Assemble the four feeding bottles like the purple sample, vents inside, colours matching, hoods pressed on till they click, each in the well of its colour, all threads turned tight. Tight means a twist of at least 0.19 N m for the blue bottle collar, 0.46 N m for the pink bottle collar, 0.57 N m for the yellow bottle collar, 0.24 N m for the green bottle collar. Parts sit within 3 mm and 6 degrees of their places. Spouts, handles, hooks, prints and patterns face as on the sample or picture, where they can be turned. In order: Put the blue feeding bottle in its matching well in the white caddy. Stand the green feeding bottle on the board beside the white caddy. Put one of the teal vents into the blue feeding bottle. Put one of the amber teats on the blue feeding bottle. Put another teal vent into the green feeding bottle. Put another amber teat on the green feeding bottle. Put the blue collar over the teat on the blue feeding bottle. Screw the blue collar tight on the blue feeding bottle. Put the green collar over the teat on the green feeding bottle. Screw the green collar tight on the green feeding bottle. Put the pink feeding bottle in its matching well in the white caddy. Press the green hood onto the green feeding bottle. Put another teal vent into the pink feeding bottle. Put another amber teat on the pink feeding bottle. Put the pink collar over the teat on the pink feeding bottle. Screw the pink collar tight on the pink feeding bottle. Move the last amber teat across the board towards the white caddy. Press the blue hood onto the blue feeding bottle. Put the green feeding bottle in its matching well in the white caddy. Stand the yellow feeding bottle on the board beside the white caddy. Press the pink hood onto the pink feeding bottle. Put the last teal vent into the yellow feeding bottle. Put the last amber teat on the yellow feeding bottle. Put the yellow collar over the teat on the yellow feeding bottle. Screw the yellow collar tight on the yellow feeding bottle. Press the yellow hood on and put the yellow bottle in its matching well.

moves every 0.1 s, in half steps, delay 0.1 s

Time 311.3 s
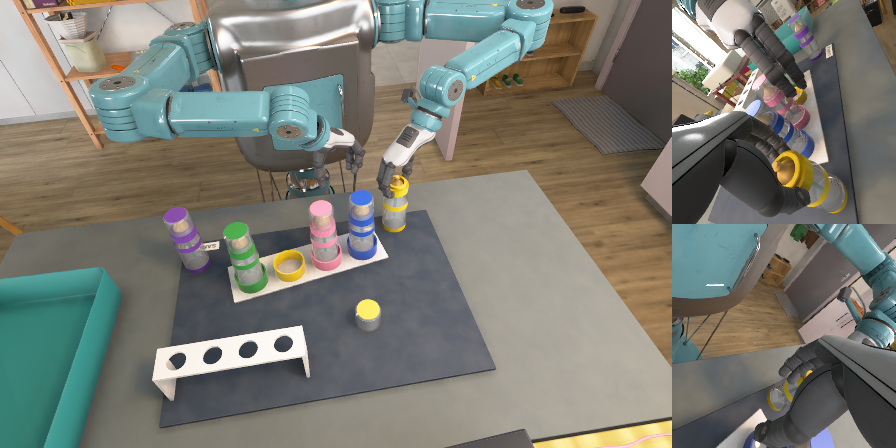C546 R493633417500600500576500565063t515507624i521586625m504586625e406582404 L525644420500600500571500570044t516482624i522424625m504424625e598585482

L502510500
L502510502
hold
hold
hold
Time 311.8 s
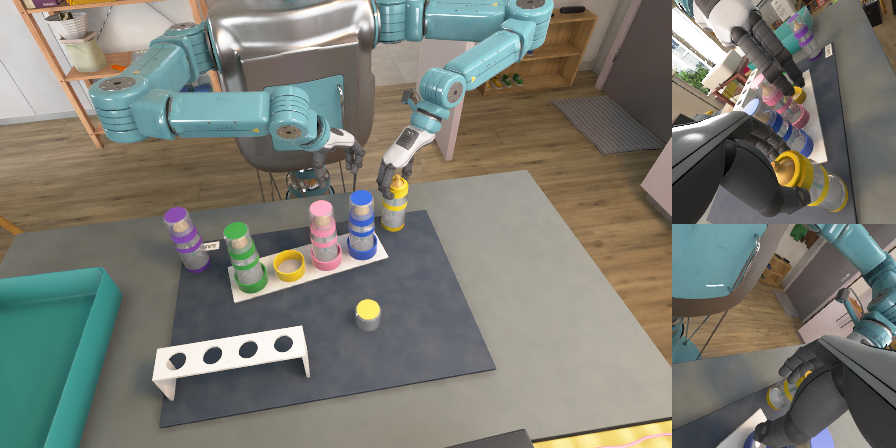C546 R493633417500600500576500565063t515507624i521586625m504586625e406582403 L525645420500600500571500570044t517483624i522424625m504424625e598585482

Lt501479496i499513498m500507499
Lt499500500i500501500m500501500
Lt500501500i500499500m500499500
Lt500501500i500499500m500498500
Lt500501500i500498500m500498500
Lt500502500i500498500m500497500
Lt500509500i500491500m500492500
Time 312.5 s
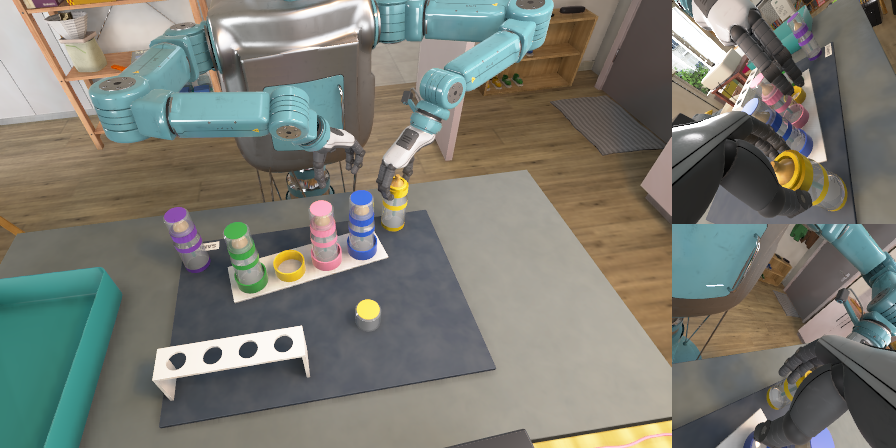C546 R493633417500600500576500565063t515507624i521586625m504586625e406582403 L526645421500600500571500570050t517486625i522421625m504421626e598585482

Lt499512500i499486500m500487500
Lt499513500i499486500m500487500
Lt499508500i500492500m500492500
Lt499503500i500499500
Li500501500
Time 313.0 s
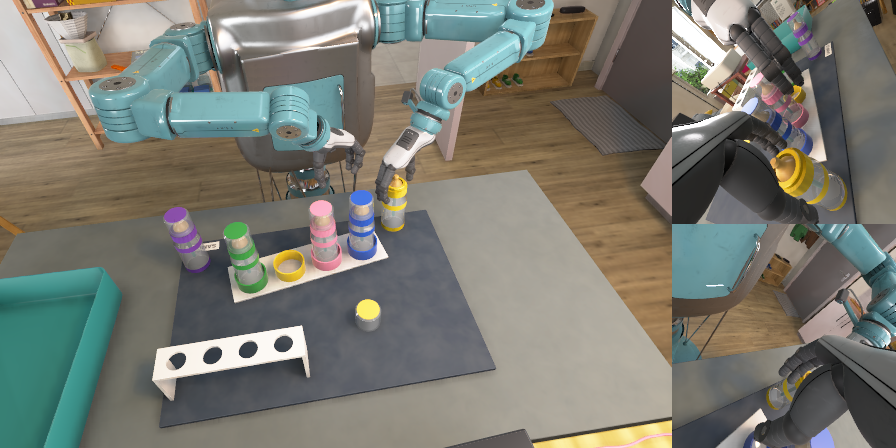C546 R493633417500600500576500565063t515507624i521586625m504586625e406582403 L526645420500600500571500570078t515500625i521407626m504407626e598585482

L500492500
L500476500
L500464500502498504500
L502458498506492510500
L506464496508488518500
L508478496512484524500
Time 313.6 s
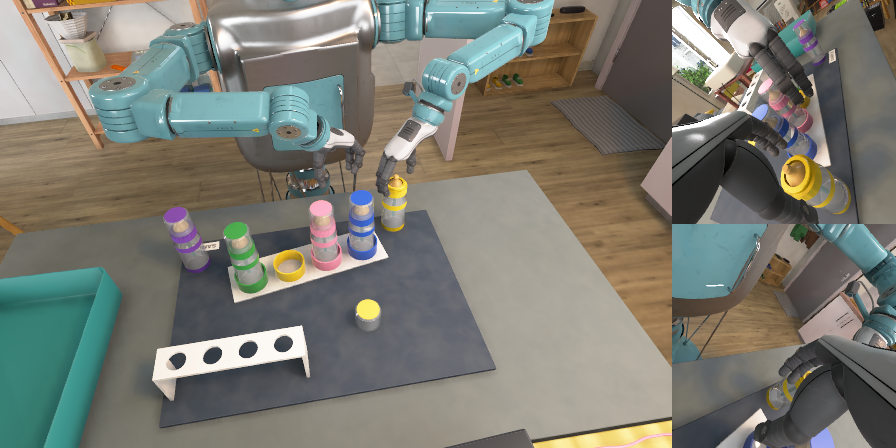C546 R493633417500600500576500565063t515507624i521586625m504586625e406582403 L526638420495600503568501573078t515499625i521407626m504407626e599583484

L510494496514480528500
L510504496515480530500
R506498500e508494500 L514510496515480530500
R518496502e520492500 L514514496515480530500
R540490505e538488501 L516518496515480530500
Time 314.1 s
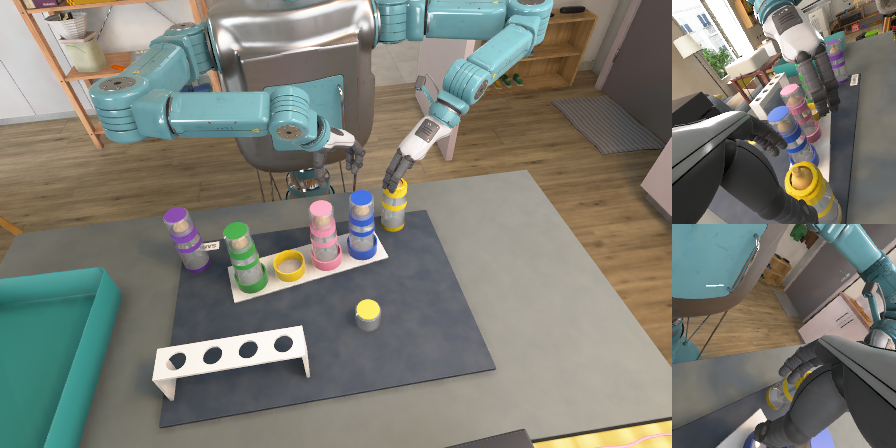C546 R494633417500600500576500565063t515507624i521586625m504586625e407581403 L527637420469594513554506584078t515499625i521407626m504407626e601588490

R564484509 L514522496515482530500
R580478511 L516526496515482530500
R590478510 L516528496514482528500
R592482510e590494516 L516528496514480528500
R590490512e588494522 L516528496515480530500
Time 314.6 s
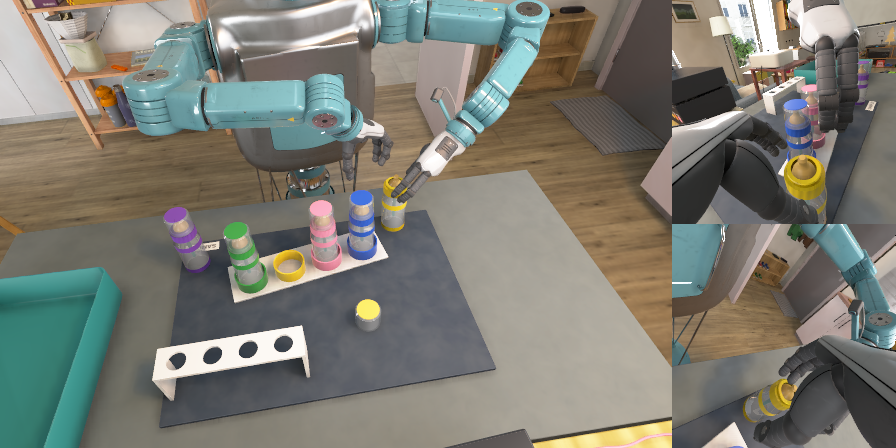C546 R512628419499600500576500565063t515507624i521586625m504586625e428579405 L530643419443581517537506593078t515499625i521407626m504407626e602594494

R570500509e570500521 L514528498515480530500
R544510505 L510526498514480528500
R518516502498500498500 L502530500515484530500
R506510500 L494532500513490532500
L484534502509494534500
